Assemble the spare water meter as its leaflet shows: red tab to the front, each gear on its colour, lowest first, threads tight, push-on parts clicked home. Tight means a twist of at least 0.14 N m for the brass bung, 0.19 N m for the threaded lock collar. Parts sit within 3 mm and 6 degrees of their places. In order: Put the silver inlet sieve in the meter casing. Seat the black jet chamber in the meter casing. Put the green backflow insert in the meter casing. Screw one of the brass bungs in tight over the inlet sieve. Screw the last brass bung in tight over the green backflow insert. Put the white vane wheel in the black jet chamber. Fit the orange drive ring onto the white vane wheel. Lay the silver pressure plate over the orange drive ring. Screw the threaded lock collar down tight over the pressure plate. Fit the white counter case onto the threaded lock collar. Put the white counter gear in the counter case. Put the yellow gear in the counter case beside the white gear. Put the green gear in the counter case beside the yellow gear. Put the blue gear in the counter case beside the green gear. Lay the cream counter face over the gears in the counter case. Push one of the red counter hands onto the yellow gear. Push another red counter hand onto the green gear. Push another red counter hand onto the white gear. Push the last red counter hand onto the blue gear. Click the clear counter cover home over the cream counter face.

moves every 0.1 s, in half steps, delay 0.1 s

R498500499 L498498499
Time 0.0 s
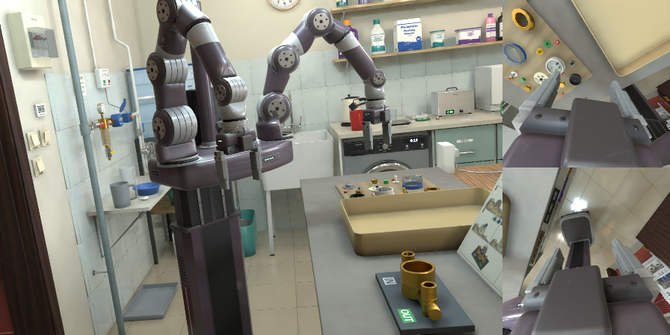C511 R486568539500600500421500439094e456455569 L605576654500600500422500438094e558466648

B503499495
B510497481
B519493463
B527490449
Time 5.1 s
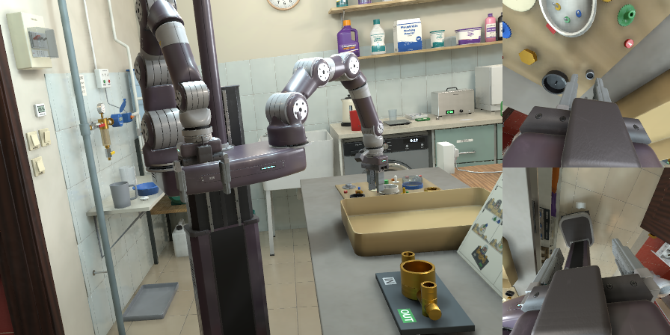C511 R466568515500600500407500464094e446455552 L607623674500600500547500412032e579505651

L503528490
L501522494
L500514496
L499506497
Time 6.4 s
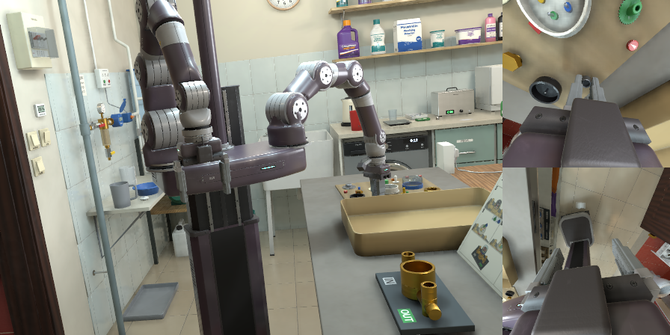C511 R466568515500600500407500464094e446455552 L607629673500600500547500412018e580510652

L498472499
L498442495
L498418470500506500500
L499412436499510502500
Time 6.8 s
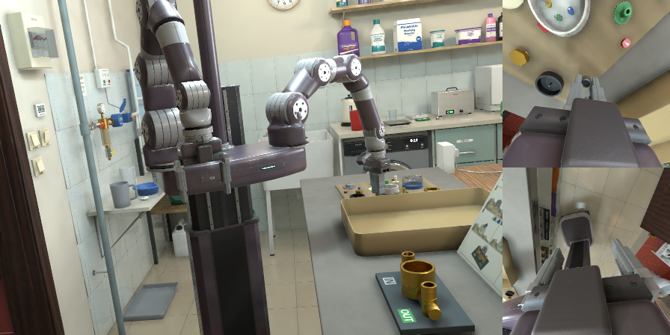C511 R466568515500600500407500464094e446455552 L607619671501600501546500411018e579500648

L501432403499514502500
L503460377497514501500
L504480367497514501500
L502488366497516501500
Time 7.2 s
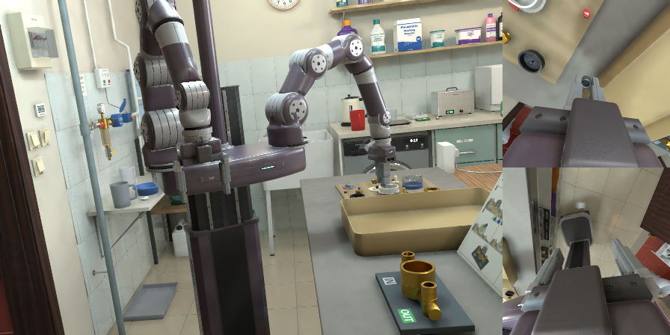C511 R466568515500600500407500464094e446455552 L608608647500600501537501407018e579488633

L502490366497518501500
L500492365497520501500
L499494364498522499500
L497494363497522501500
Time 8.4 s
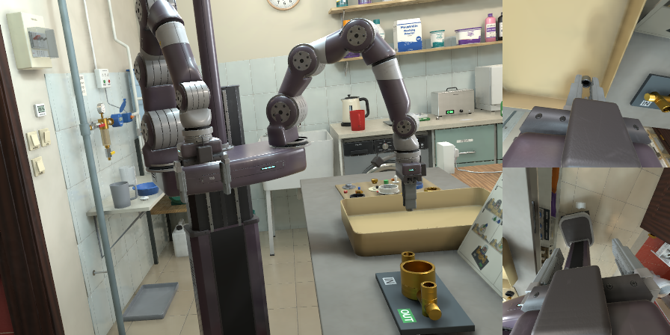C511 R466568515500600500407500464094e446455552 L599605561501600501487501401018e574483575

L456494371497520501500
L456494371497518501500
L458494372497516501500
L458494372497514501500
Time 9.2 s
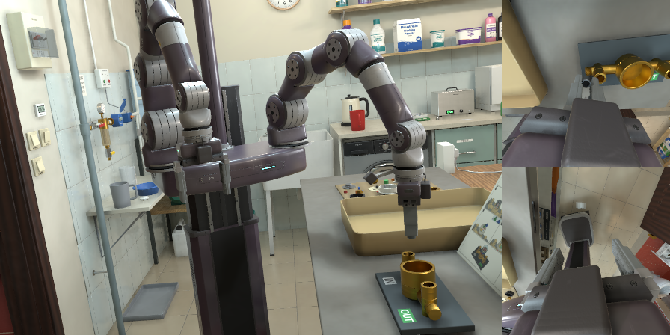C511 R466568514500600500407500464094e446455552 L582605509500600501463501407018e559493547

L490518472
hold
hold
hold
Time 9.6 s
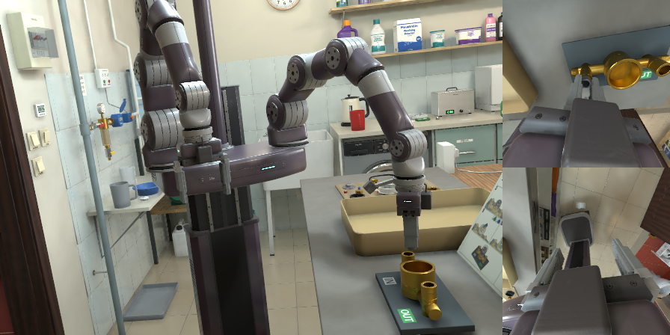C511 R466568515500600500407500464094e445455552 L581608506500600500461500408018e559496545

hold
hold
hold
hold
L500498504
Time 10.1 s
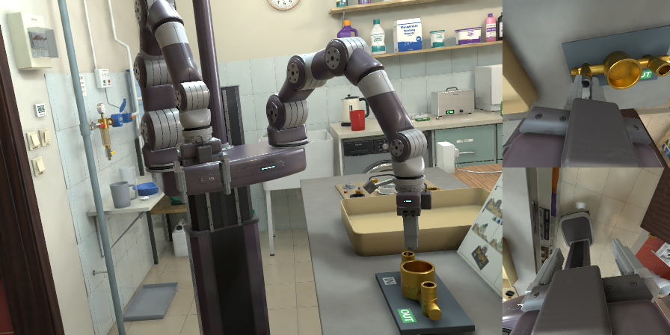C511 R466568515500600500407500464094e445455552 L581608505500600500461500408018e559496545

hold
L498498504
hold
hold
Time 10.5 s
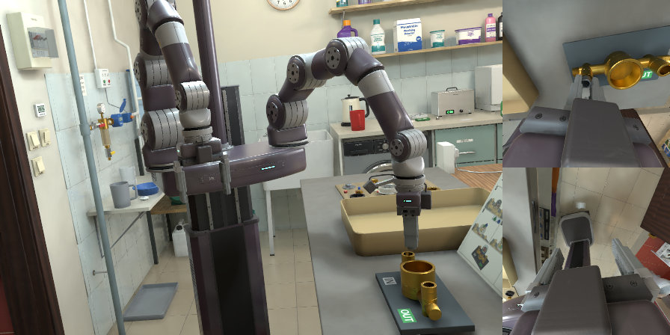C511 R466568515500600500407500464094e446455552 L581608506500600500461500408018e559496545

L490506502
L483514502
L487514504
L494508503
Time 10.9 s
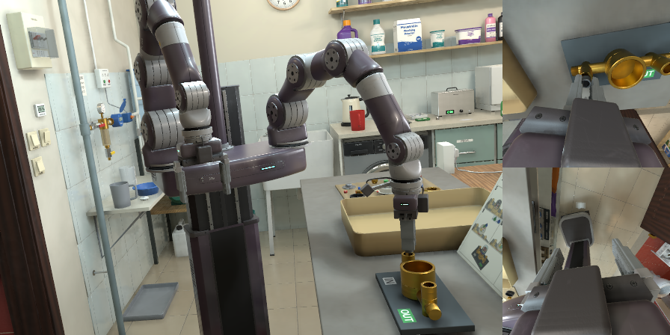C511 R466568515500600500407500464094e446455552 L579610506500600500461500408018e558497544

L497504501
L499504502
hold
hold
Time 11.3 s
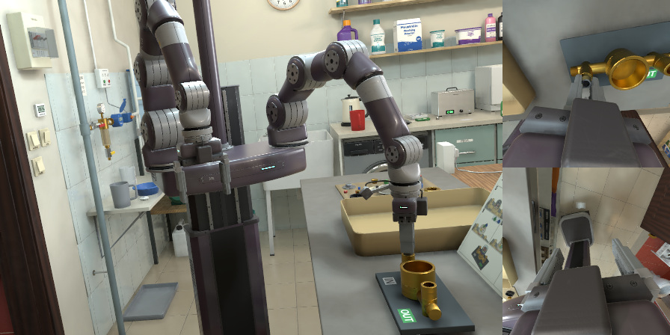C511 R466568515500600500407500464094e446455552 L579612506500600500461500408018e558498544

hold
L499504502
L499510502500500500510
L499508502500500500507
hold
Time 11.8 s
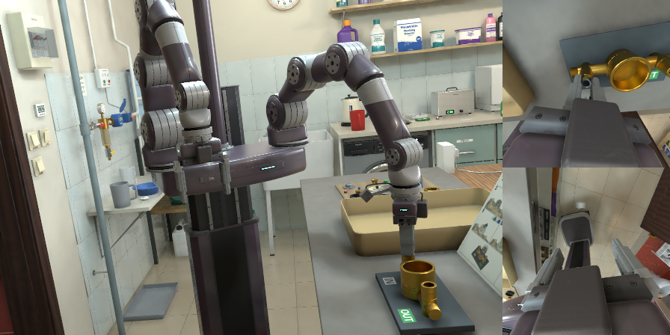C511 R466568515500600500407500464094e446455552 L579613506500600500461500408025e558499543

hold
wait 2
L499472502
L501446507
L511446544500492500500
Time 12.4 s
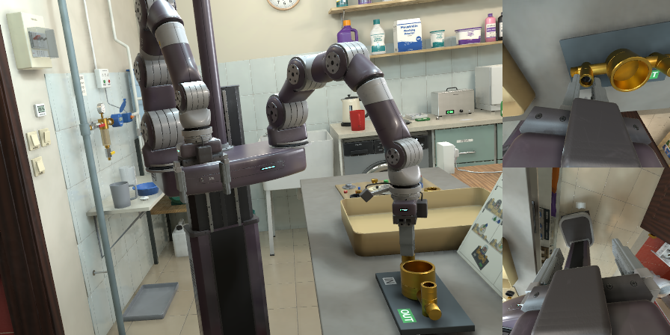C511 R466568514500600500407500464094e446455552 L579610506500600500461500408025e558495545

L524462584500482500500
L534482608500476500500
L538498621502470501500
L538506626502466501500
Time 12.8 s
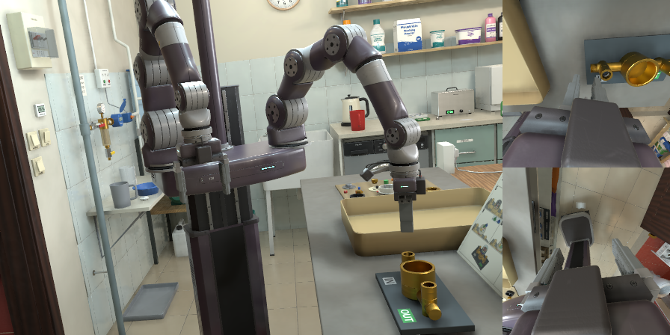C511 R466568515500600500407500464094e446455552 L585603524500600499474499404025e563486557

L538506626503464499540
L538506626503462499540
L537506628503460499536
L537506628501458498500
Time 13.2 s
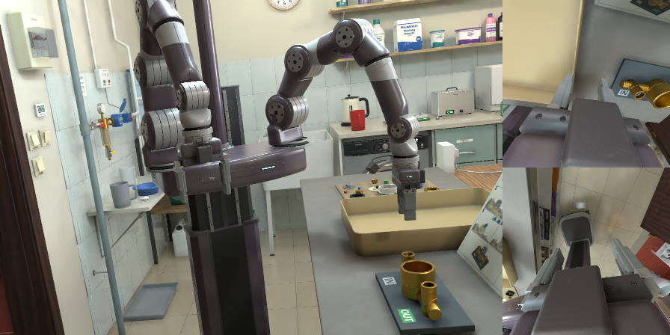C511 R466568515500600500407500464094e446455552 L594605551500600499501499400067e571483572

L537506628501456498500
L535506628503454499500
L532506629503454499500
L522506631503454499500
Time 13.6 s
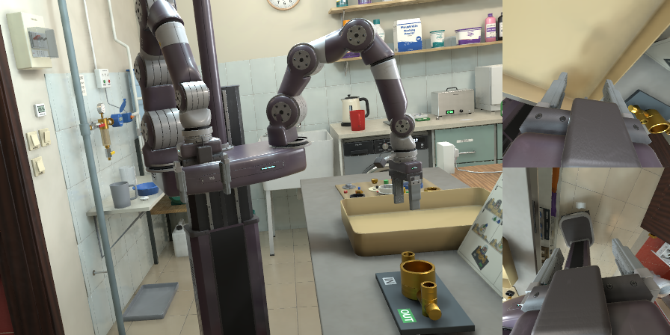C511 R466568515500600500407500464094e446455552 L603606578500600499533499406070e579483590

L514506634503454499500
L505506633503454499500
L496506633503454499500
L485506632503454499500
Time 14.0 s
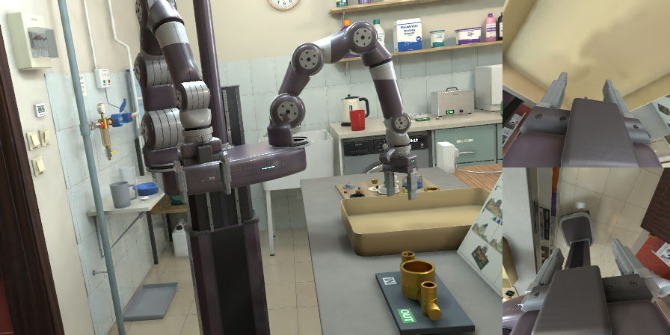C511 R466568515500600500407500464094e446455552 L606608606500600499563499423070e581484609

L479506631502454501500
L473506630504454502500
L469506628504454500500
L468508630503456499500
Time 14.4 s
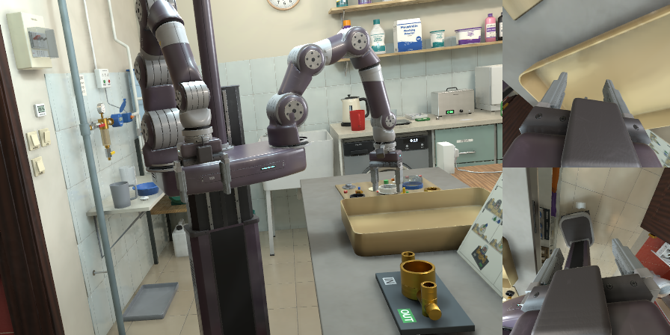C511 R466568515500600500407500464094e446455552 L602609634500600499586500448070e578486629

L468508630502458501500
L467508629504460502500
L468512627504462500500
L469518624503466499500
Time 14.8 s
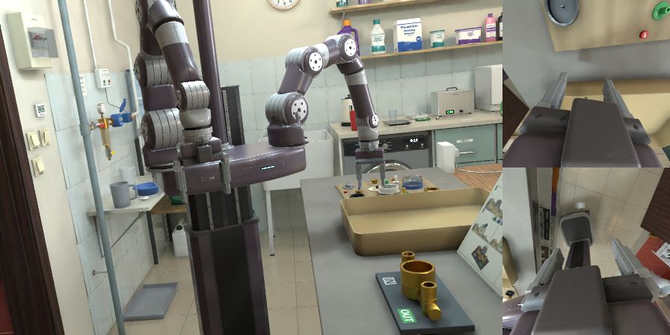C511 R466568515500600500407500464094e446455552 L596611662500600499597500477070e572491646

L471524616502470501500
L478534586504480502500
L487538552504488500500
L495524522503494499500
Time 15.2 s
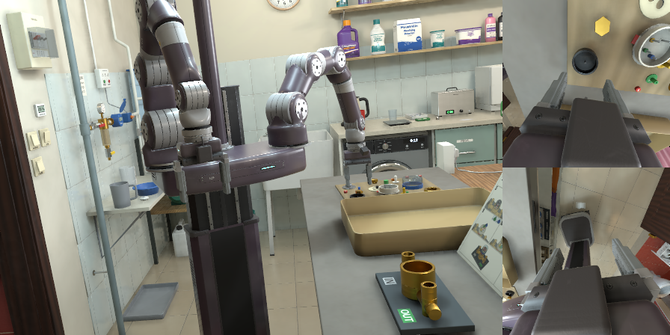C511 R466568515500600500407500464094e446455552 L591618683500600499600500495070e568500658

L498508504
L498500499
hold
hold
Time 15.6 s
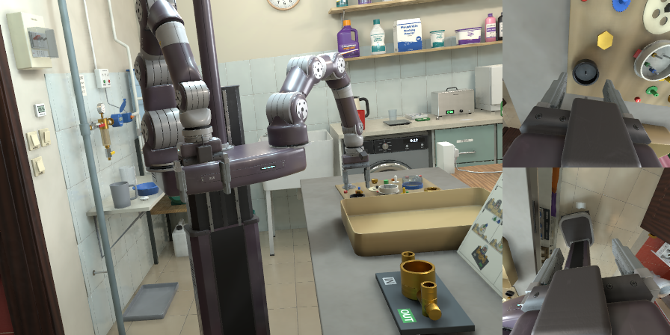C511 R466568515500600500407500464094e446455552 L591620685500600499600500497070e568502659

hold
L499498497
L500498496
hold
hold
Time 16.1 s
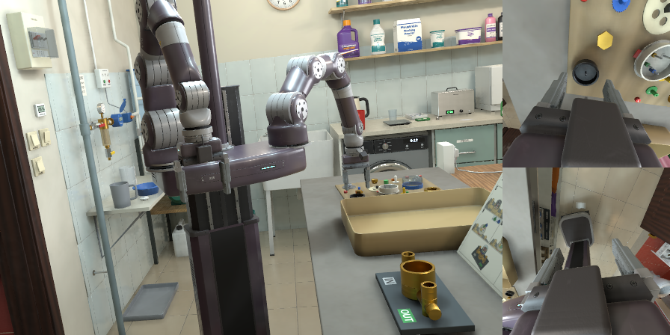C511 R466568515500600500407500464094e446455552 L591620685500600500600500497070e568502659

hold
L498510499
L496522498
L496528498
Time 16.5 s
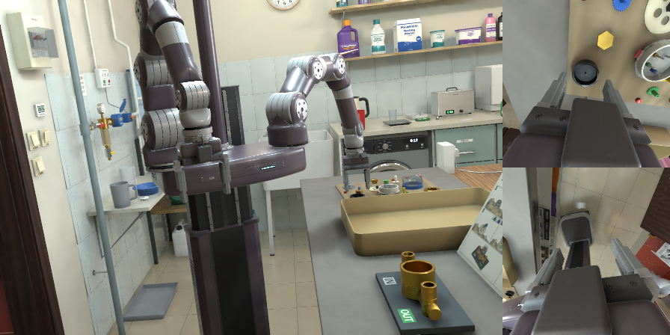C511 R466568515500600500407500464094e446455552 L591623685500600499600500497070e568504659

L499528502
L497522501
L498512499
L499506497
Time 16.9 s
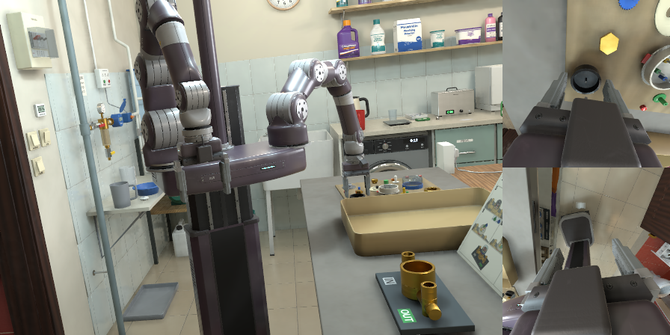C511 R466568515500600500407500464094e446455552 L590628685500600499600500497070e569508661

hold
hold
L498498499502500501476
hold
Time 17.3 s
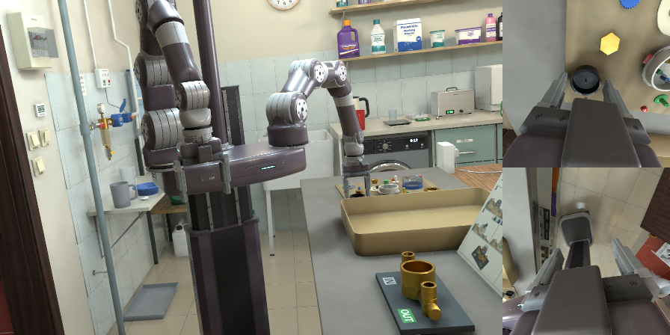C511 R466568515500600500407500464094e446455552 L590629685500600500600500497057e569508660

L499498497500500500500
hold
hold
L498498499
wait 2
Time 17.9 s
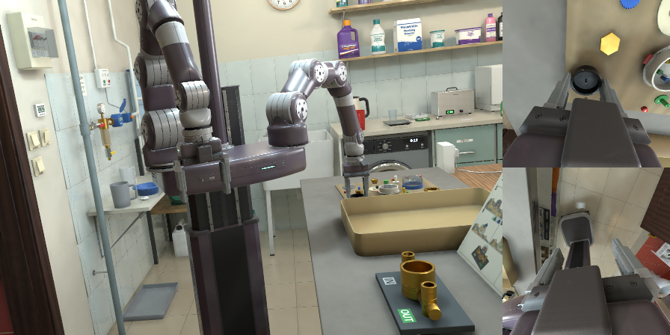C511 R466568515500600500407500464094e446455552 L590629685500600500600500497057e569509660

L498472499
L501444494
L506424471500506500500
L509416444500512500500
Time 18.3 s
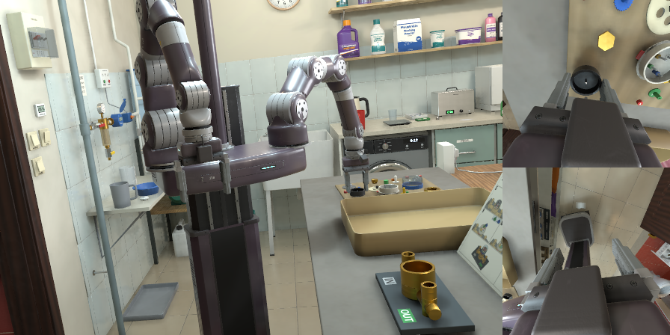C511 R466568515500600500407500464094e446455552 L591619683500600500600500495057e568499657

L517434412500520500500
Re499500502 L523462386497528501500e526450437
L529480375497532501500
L530486373497536501500
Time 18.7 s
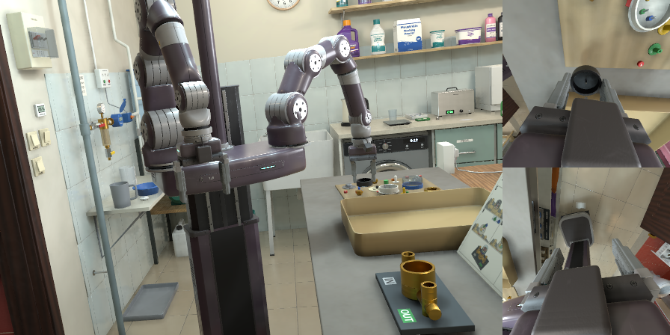C511 R466568515500600500407500464094e446455552 L596609661500600501597500477057e572487643

L528490373497538501500
L527492374498538499500
L525494373498540499500
L526494372497542501500
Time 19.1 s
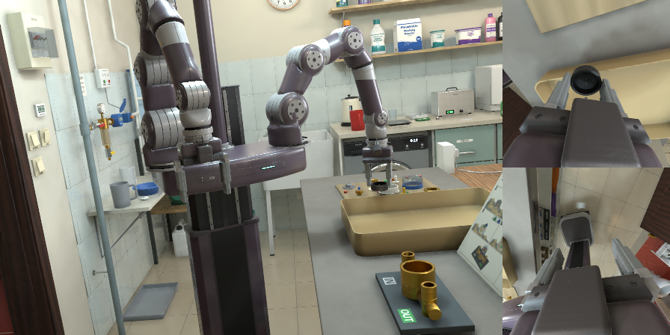C511 R466568515500600500407500464094e445455552 L602607634500600501587501450057e578484625

L523496372497544501500
L519496372498544499500
L511496370496544498500
L502496370496544500500
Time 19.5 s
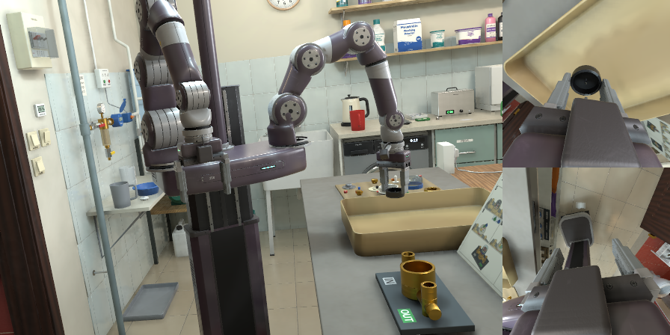C511 R466568515500600500407500464094e446455552 L606606607500600501566501425057e581483606

L495496371497544501500
L489496370497544501500
L481496371497544501500
L473494373497542501500
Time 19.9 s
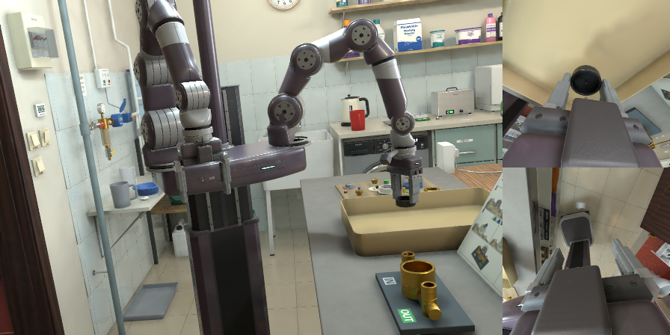C511 R466568515500600500407500464094e446455552 L604606579500600501538501408057e579483587

L468494375497542501500
L465496376497540501500
L463496375497540501500
L463496375497538501500
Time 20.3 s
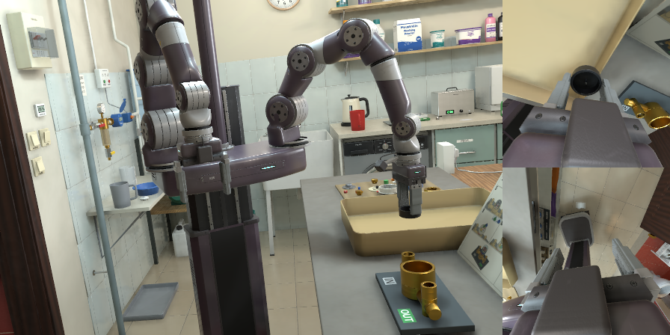C511 R466568515500600500407500464094e446455552 L596605552500600501509501400057e572484570

L463494375496536500500
L463496377497534501500
L463496377497530501500
L463494375497528501500
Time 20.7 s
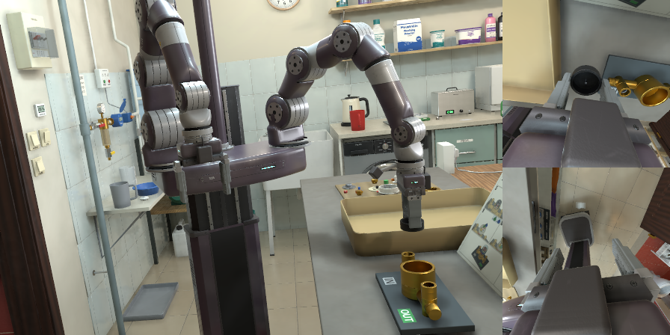C511 R466568515500600500407500464094e446455552 L589604526500600501484501401057e564488555

L465494376497528501500
L464496378497526501500
L464498378497522501500
L467502386497520501500
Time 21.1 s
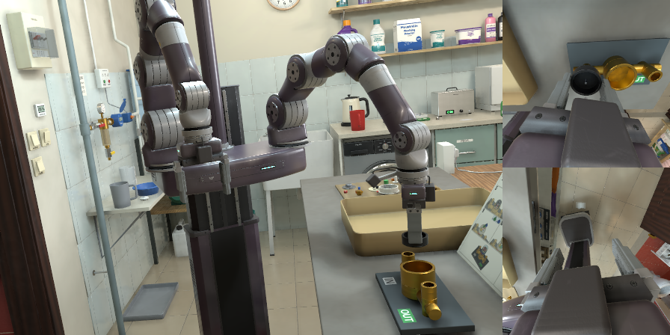C511 R466568515500600500407500464094e445455552 L581604499500600501466501406057e558497543

L474516415497516501500
L483526446
L491518475498504499500
L497506494498502499500
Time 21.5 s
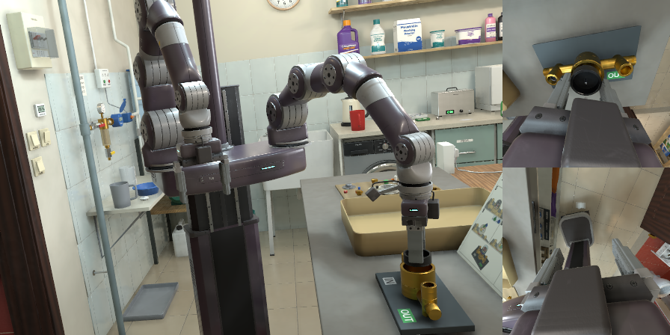C511 R466568514500600500407500464094e445455552 L577608486500600501459501409057e555507536

hold
L499498502
hold
hold
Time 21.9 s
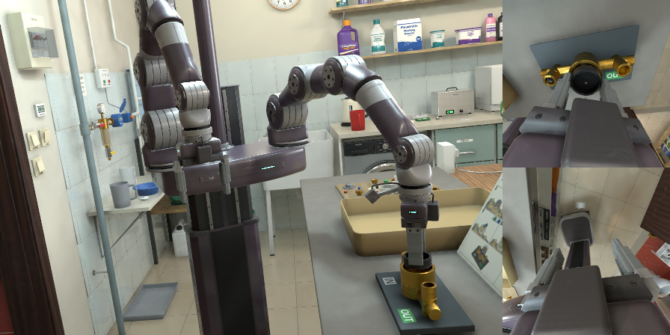C511 R466568515500600500407500464094e445455552 L577608486500600500459500409057e555507536

hold
hold
L500498504
hold
L498496504
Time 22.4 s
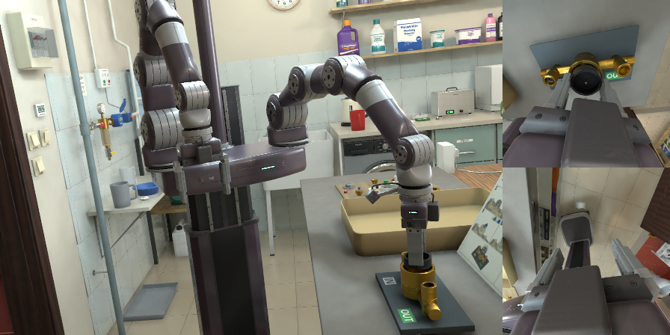C511 R466568515500600500407500464094e445455552 L577608486500600500459500409057e555507536

hold
hold
L498502504
L498504504
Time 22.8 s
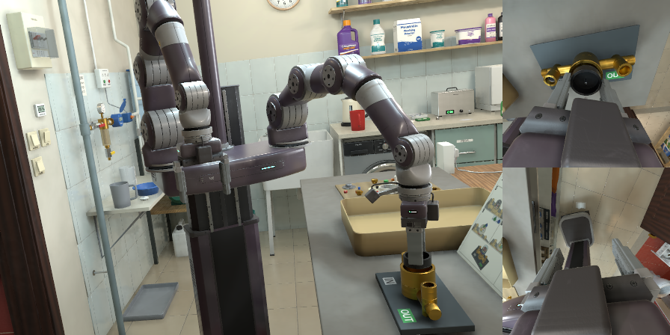C511 R466568515500600500407500464094e445455552 L577608486500600500459500409057e555507536

L498506504
L499504502
L499504502
L499502502
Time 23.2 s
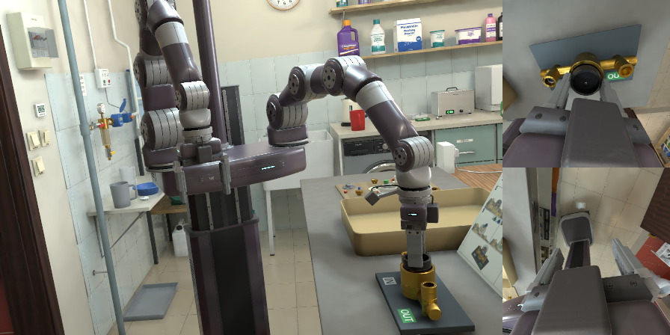C511 R466568515500600500407500464094e445455552 L577609486500600500459500409057e555508536

hold
hold
L499504502
L499512502
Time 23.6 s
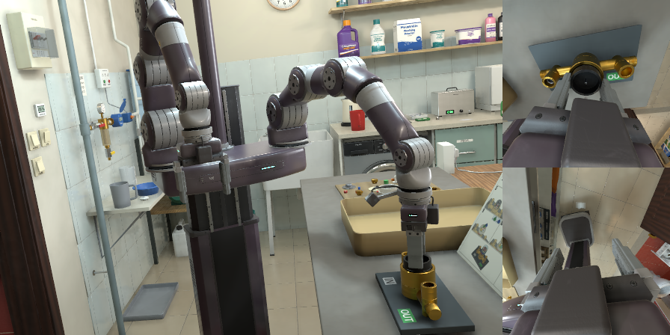C511 R466568515500600500407500464094e445455552 L577610486500600500459500409057e555508536

L499512502
L499506502498500499510
L499502502500500500507
L499500502500500500500
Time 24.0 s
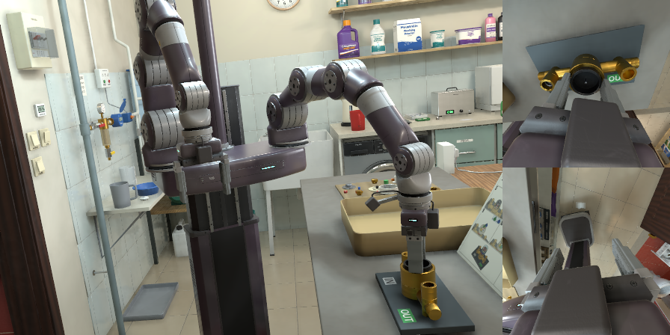C511 R466568515500600500407500464094e445455552 L577612486500600500459500409064e555510536

L499498502
hold
hold
hold
L498474504
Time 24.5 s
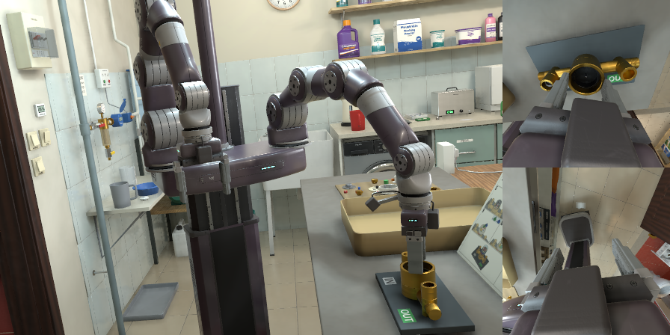C511 R466568515500600500407500464094e445455552 L577612486500600500459500409064e555510536

L502450510500498500500
L512446542500492500500
L524458580500482500468
L531472604500474500500
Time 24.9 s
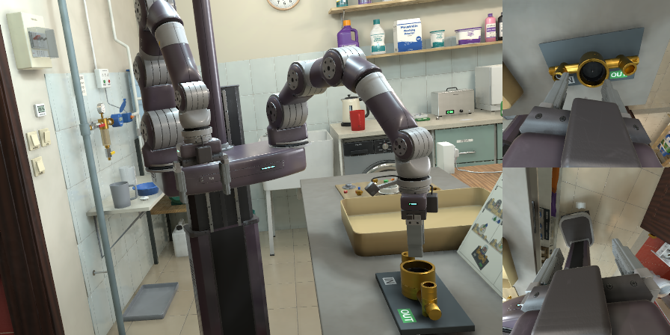C511 R466568514500600500407500464094e445455552 L580603495500600499465500406062e557498542

L536484618502470501500
L537492620502468501500
L537494620502466501500
L537492620503464499500
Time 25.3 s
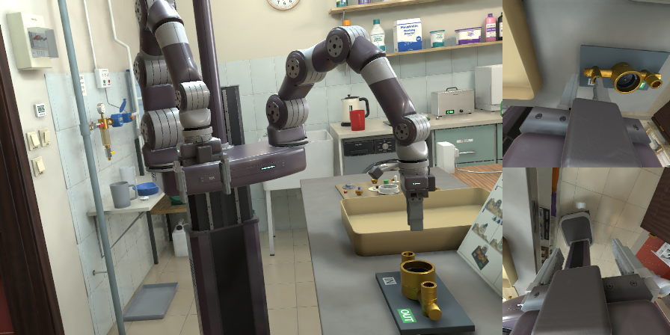C511 R466568515500600500407500464094e445455552 L588601520500600499489499401032e563487555

L536492622503462499500
L536492622503460499500
L538492621503458499500
L538492621502456501500
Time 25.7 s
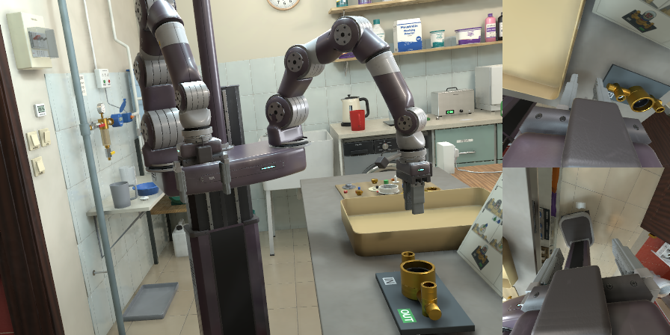C511 R466568515500600500407500464094e445455552 L597599546500600499518499402032e569481569

L537492620502456501500
L535492620503454499500
L534492612503456499500
L525494590503466499500
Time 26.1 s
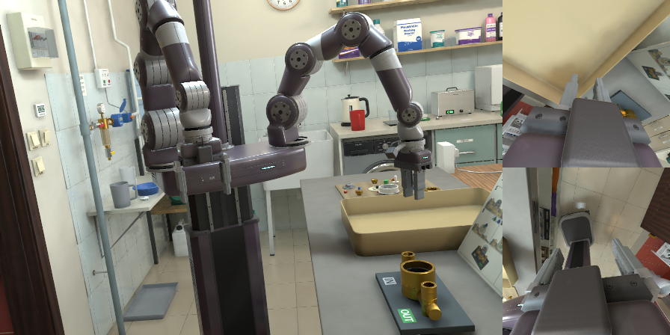C511 R466568515500600500407500464094e446455552 L606598570499600499549499413032e574479584

L518494566503476499500
L509496534
hold
L499498502
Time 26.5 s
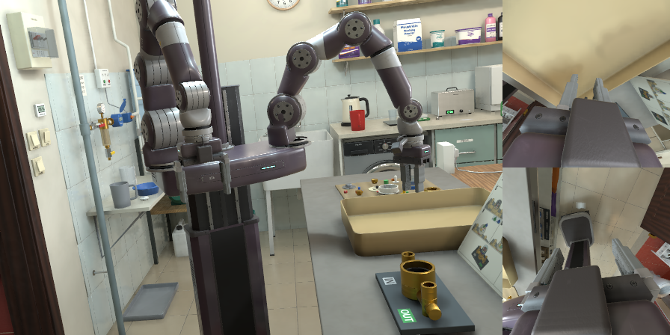C511 R466568515500600500407500464094e446455552 L608597579500600500558500419032e576478589

hold
B499500500
B493503502
B482509505
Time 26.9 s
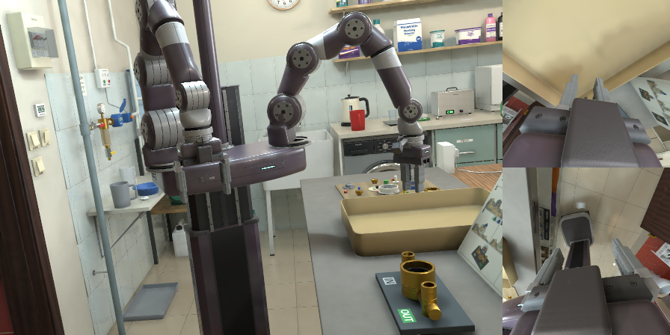C511 R466568515500600500407500464094e446455553 L608597580500600500558500419032e576478591

B469514508
B457519511
B450522514
B447524515
